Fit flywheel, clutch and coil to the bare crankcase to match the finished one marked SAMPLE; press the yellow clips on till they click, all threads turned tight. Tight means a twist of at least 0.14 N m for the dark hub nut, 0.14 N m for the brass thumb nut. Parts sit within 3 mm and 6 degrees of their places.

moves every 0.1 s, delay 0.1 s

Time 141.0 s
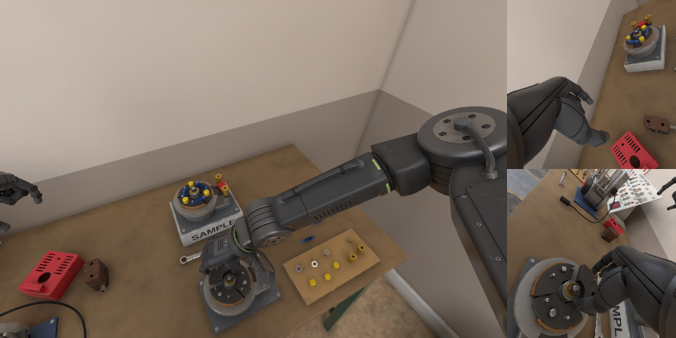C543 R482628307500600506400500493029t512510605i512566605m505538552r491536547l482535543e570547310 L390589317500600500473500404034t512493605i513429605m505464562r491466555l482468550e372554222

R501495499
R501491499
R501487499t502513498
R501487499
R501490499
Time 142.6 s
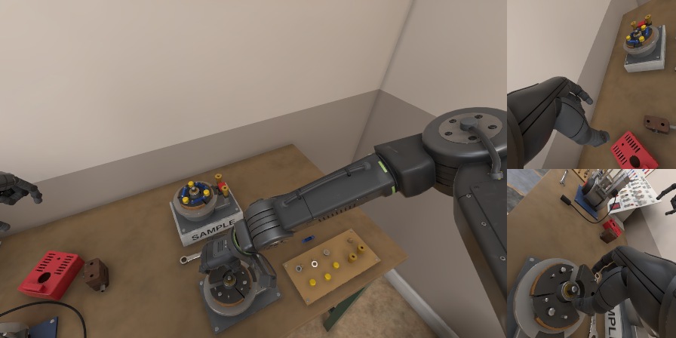C543 R483626306500599512400501492029t512510604i512566605m505538552r491536547l482535543e572548310 L390589317500600500473500404034t512493605i513429605m505464562r491466555l482468550e372554222

hold
hold
hold
R501499498
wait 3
R502500499
hold
R502501499500501502500
R501502499
R501504499
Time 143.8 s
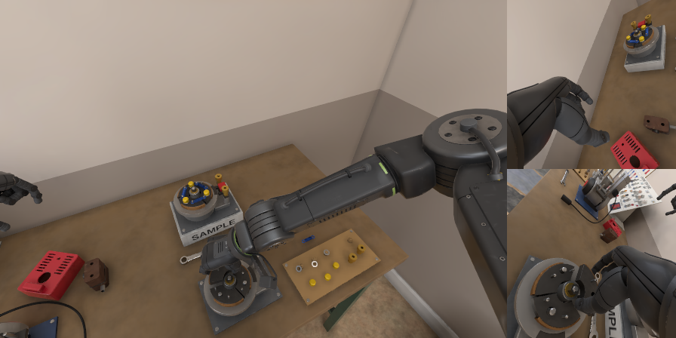C543 R483627306499599512400500493029t512510604i512566605m505538552r491536547l482535543e572548310 L390589317500600500473500404034t512493605i513429605m505464562r491466555l482468550e372554222

R501506499
R501506499
R501506499
R501499499
hold
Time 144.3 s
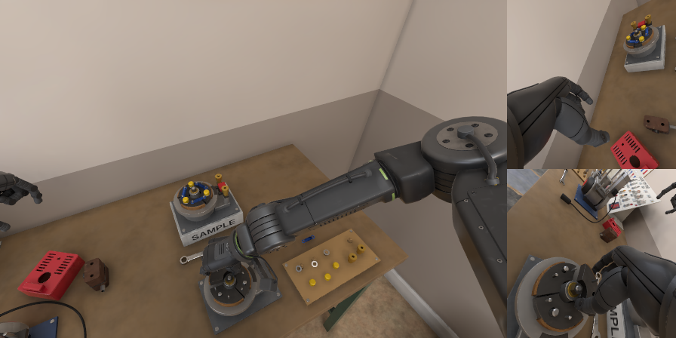C543 R483628306498599512400499493029t512511604i512566605m505538552r491536547l482535543e573551310 L390589317500600500473500404034t512493605i513429605m505464562r491466555l482468550e372554223

hold
R501498499
hold
hold
R501499499500503500500
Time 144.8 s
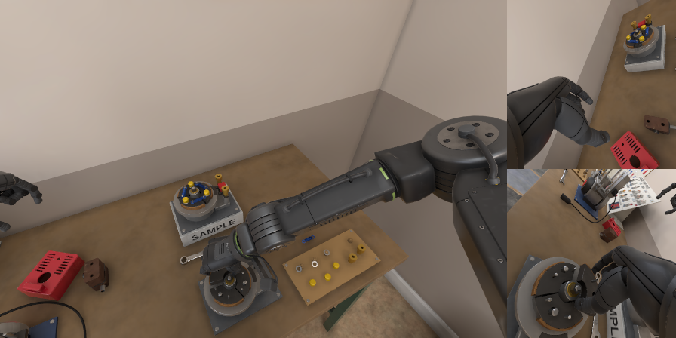C543 R483628306498599512400499493029t513511604i512566605m505538552r491536547l482535543e573550310 L390589317500600500473500404034t512493605i513429605m505464562r491466555l482468550e372554222

R500499500500506500500
R500499499500506500500
R500499499
hold
hold
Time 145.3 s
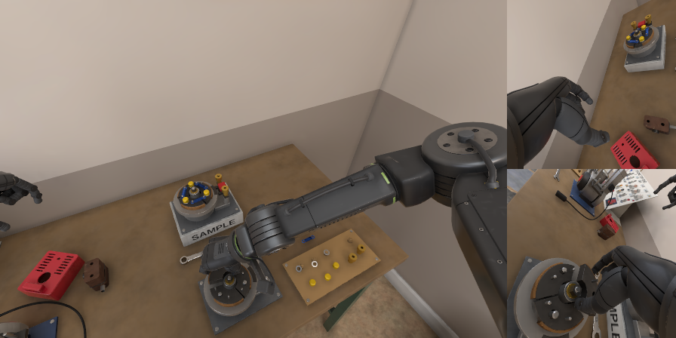C543 R483628306499599512400499499029t513511604i512566605m505538552r491536547l482535543e574553310 L390589317500600500473500404034t512493605i513429605m505464562r491466555l482468550e372554222

R501495499
R501491499
R502487498
R502487498
R501490499
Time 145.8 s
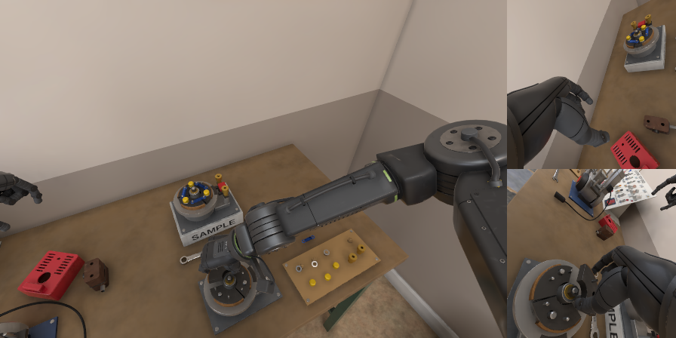C543 R483625306499599512400499499029t513511604i512566605m505538552r491536547l482535543e574550310 L390589317500600500473500404034t512493605i513429605m505464562r491466555l482468550e372554222

hold
hold
R501499499
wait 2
R502502498500499500500
R502504499500498501500
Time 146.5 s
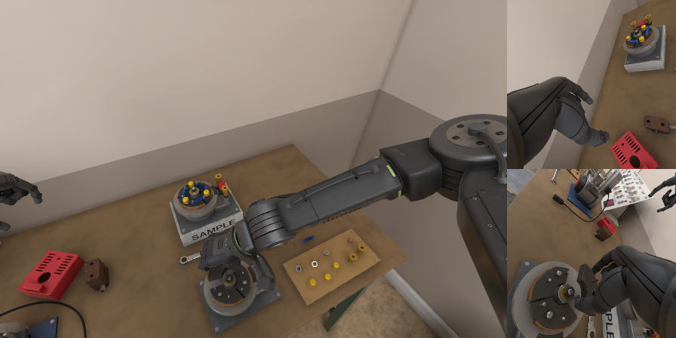C543 R483624306499599512400499499029t513511604i512566605m505538552r491536547l482535543e574550310 L390589317500600500473500404034t512493605i513429605m505464562r491466555l482468550e372554222

R502506499500497501500
R502506499
R501504499500498500500
R501502499
hold
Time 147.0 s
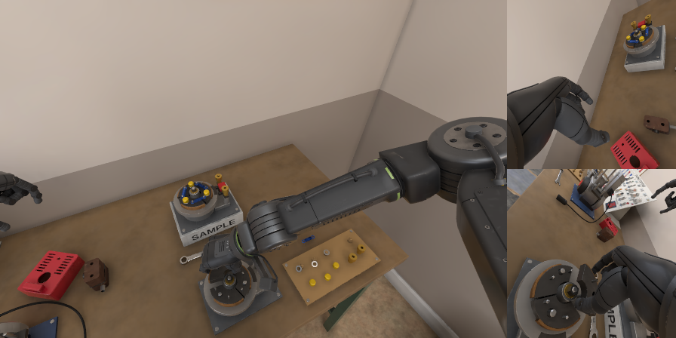C543 R483626306498599512400498496029t513511604i512566605m505538552r491536547l482535543e574550310 L390589317500600500473500404034t512493605i513429605m505464562r491466555l482468550e372554222

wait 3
R501500499
R500501499500500501500
R500504499
R501505499
R501506499
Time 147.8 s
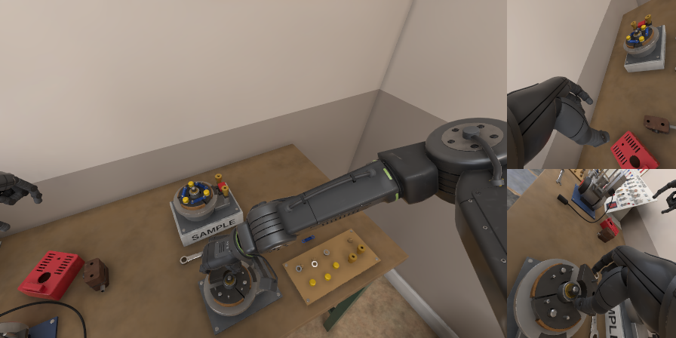C543 R483627306498599512400498495029t513511604i512566605m505538552r491536547l482535543e574551310 L390589317500600500473500404034t512493605i513429605m505464562r491466555l482468550e372554222

R501506499
R501505499
R501504499
R501499499
hold
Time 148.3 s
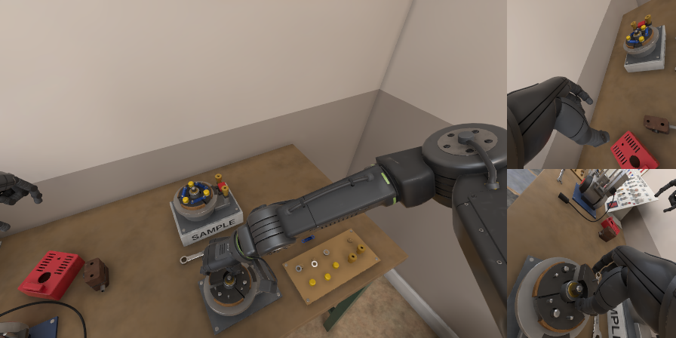C543 R483629306497599512400498495029t512511604i512566605m505538552r491536547l482535543e574553310 L390589317500600500473500404034t512493605i513429605m505464562r491466555l482468550e372554223

hold
R501499499
hold
hold
R501499499500503500500
R500499499500506500500
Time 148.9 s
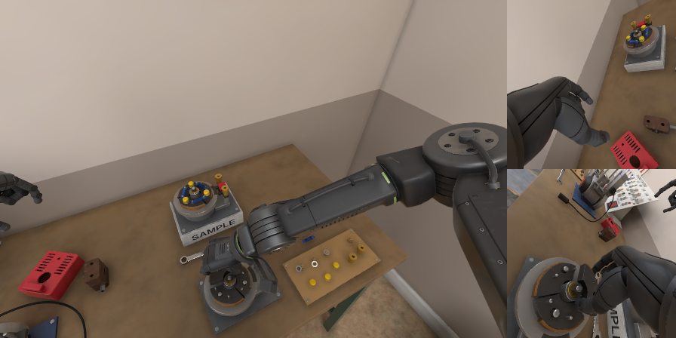C543 R483628306497599512400498495029t512511604i512566605m505538552r491536547l482535543e574553310 L390589317500600500473500404034t512493605i513429605m505464562r491466555l482468550e372554222

hold
hold
hold
R501499499501501500500
hold
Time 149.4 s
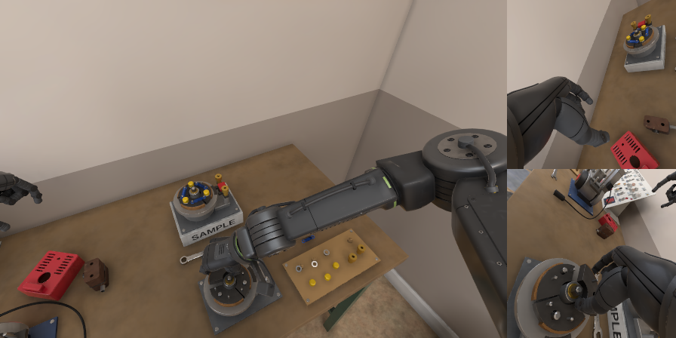C543 R483628306498599512400498501029t512510604i512566605m505538552r491536547l482535543e575555309 L390589317500600500473500404034t512493605i513429605m505464562r491466555l482468550e372554222

hold
hold
R501494499
R501488499
R500479499500502501500
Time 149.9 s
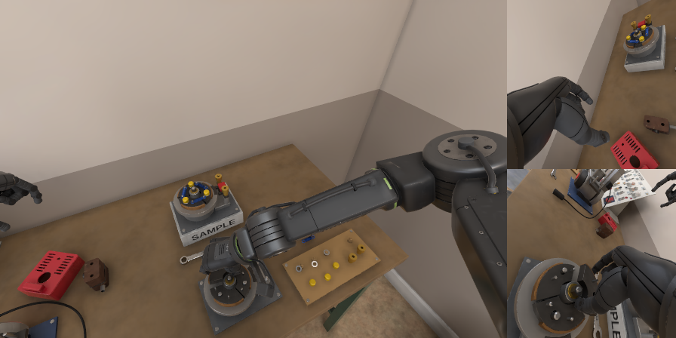C543 R483627306498599512400498501029t512510604i512566605m505538552r491536547l482535543e575554309 L390589317500600500473500404034t512493605i513429605m505464562r491466555l482468550e372554222

R497474499501504501500
R486478498502509500500
R472487498503513500500
R457502497504518500500
R448514497505521501500e443535507
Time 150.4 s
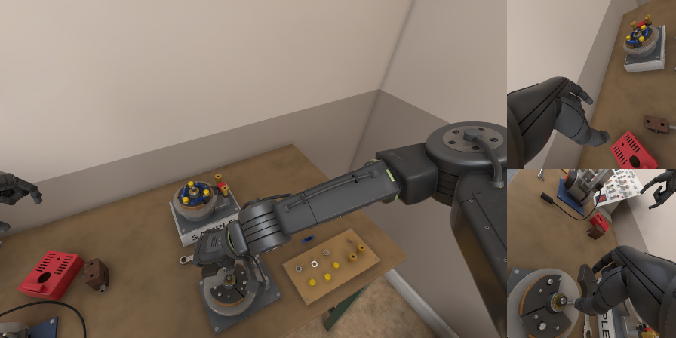C543 R477620306500599514401498512029t513510604i512566605m505538552r491536547l482535543e568555311 L390589317500600500473500404034t512493605i513429605m505464562r491466555l482468550e372554223

R450527496506523501500e439544501
R456535496506522501500e442545495
R465538496506520501500e450544490
R472536497506517501500
R479531497505513500500e470536486
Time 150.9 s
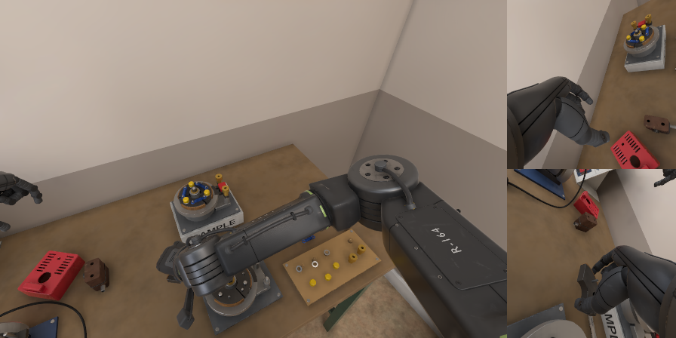C543 R460631305505598520408497539029t513510604i512566605m505538552r491536547l482535543e549569310 L391589317500600500473500404034t512493605i513429605m505464562r491466555l482468550e372554222

R486525498503509500500e481534486
R492516498502505500500e490525489
hold
hold
hold
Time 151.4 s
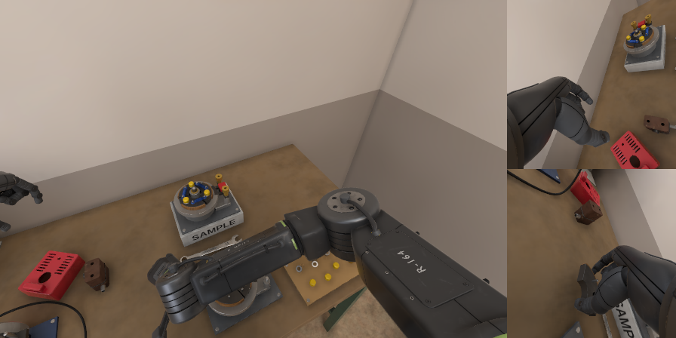C543 R454641305508597523414495551029t513510604i512566605m505538552r491536547l482535543e541582305 L391589317500600500473500404034t512493605i513429605m505464562r491466555l482468550e372554222

hold
R501504500503500501500
R501509500505500501500e500513495
R502513499505500500500e501519492
R502514499e502520491
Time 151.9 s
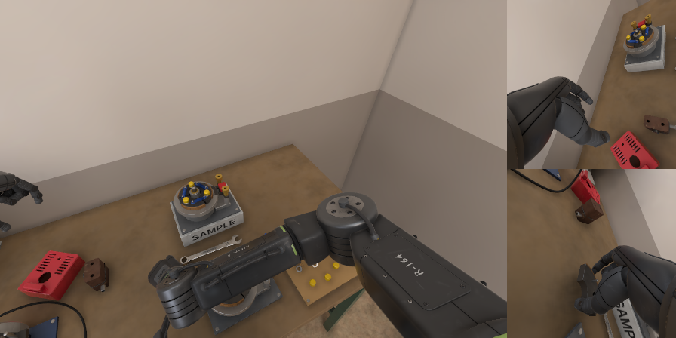C543 R453643305507596526414493550029t513510604i512566605m505538552r491536547l482535543e541583305 L391589317500600500473500404034t512493605i513429605m505464562r491466555l482468550e372554222

R501510498t500512499
R501506499
hold
hold
hold
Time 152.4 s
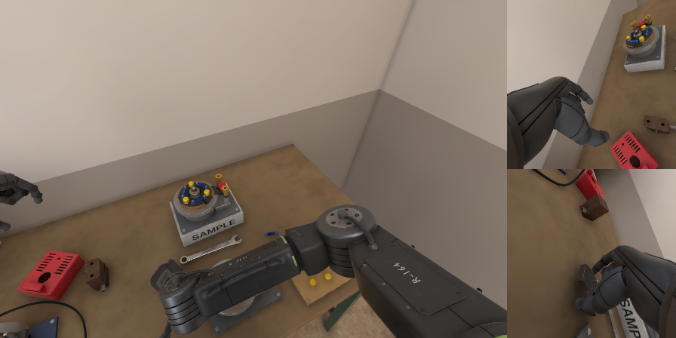C543 R454646305508596528414492550029t512510604i513566605m505538552r491536547l482535543e542588302 L391589317500600500473500404034t512493605i513429605m505464562r491466555l482468550e372554223

hold
hold
hold
R500498499
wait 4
R501501499
R501503499e502508496
R501504499e503512494
R501504499e503513493
R501503500
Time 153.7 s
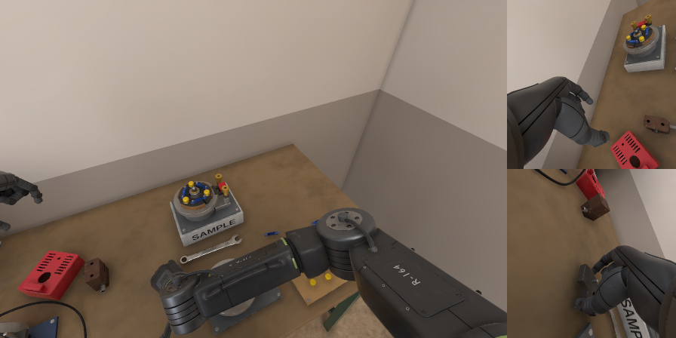C543 R454647305508596528414492550029t512510604i513566605m505538552r491536547l482535543e542590302 L391589317500600500473500404034t512493605i513429605m505464562r491466555l482468550e372554223

R501499499
hold
hold
hold
hold
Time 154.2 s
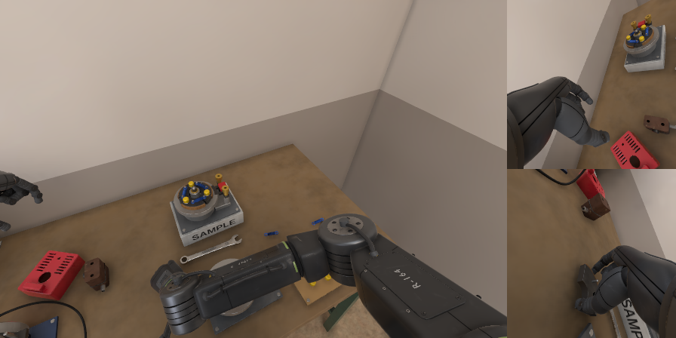C543 R453647305508596528414492550029t512510604i513566605m505538552r491536547l482535543e543592301 L391589317500600500473500404034t512493605i513429605m505464562r491466555l482468550e372554223

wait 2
R501500500
R501501500
R501503500
R501504499
R501499500
Rt503513499
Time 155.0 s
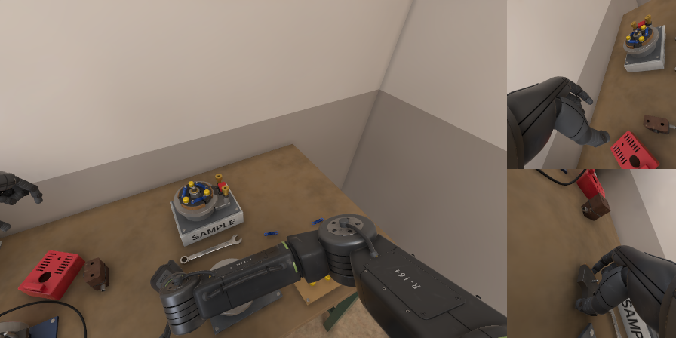C543 R453647306508596528414493550029t511510604i513566605m505538552r491536547l482535543e542592301 L390589318500600500473500404034t512493605i513429605m505464562r491466555l482468550e372554223

hold
hold
hold
hold
Rt501507499i501494499
Rt500501500i500499500
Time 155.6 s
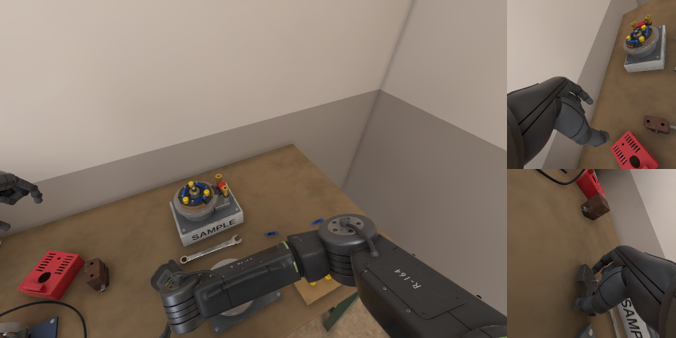C543 R453647306508596528414492550029t512510604i513566605m505538552r491536547l482535543e543592301 L390589317500600500473500404034t512493605i513429605m505464562r491466555l482468550e372554223

Rt500499500i500501500
Rt500498500i500501500
Rt500497500i500502500
Rt500496500i500503500
Rt501493500i500507500m500499503r500500501l500499502
Rt501493500m500499506r500498505l500499503
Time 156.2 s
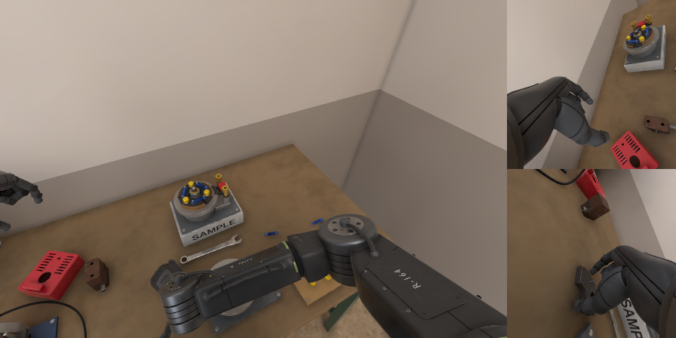C543 R453647306508596528414492550034t512507604i513569605m505538552r491536547l482535543e543592301 L391589317500600500473500404034t512493605i513429605m505464562r491466555l482468550e372554223

Rt501494500m500498506r500499503
R501500499m500500505r501498503l501498503
Rm500500504r501498503l501499503
Rm500501503
R501498499t501500500r500500502
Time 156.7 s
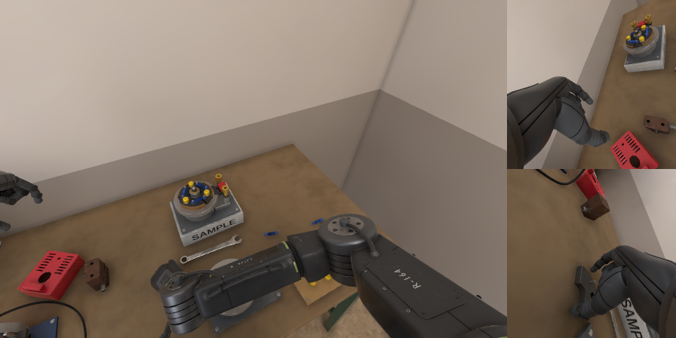C543 R453647306508596528414492550042t512501604i513574605m505536561r492533553l482532548e543592301 L391589317500600500473500404034t512493605i513429605m505464562r491466555l482468550e372554223

R501494499l500500501
R501488499t501501500m500500501r500501501l500500501
R501482499t500503500l500500501
R501478499r500500501
R501477499
